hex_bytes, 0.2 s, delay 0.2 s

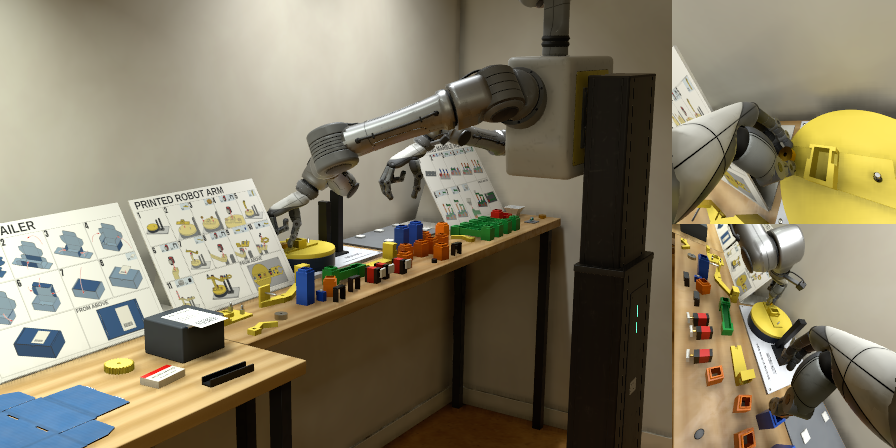R 188 412 2494, 0 100 0, -99 0 -12, 53, tips 13 16 134, 26 85 136, 7 85 136, -11 44 71. L -144 517 2327, 0 100 -1, 100 0 8, 18, tips 16 -34 134, 26 -68 135, 7 -69 135, -11 -45 63. Base. Camera 604, 0 20 98, 100 0 0

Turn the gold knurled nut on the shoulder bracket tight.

8028038008008008007CB8008008008008008008008008008008008007F68048057EA800D33F8380082680D7FC7F28007FE7F2800800800800800800800
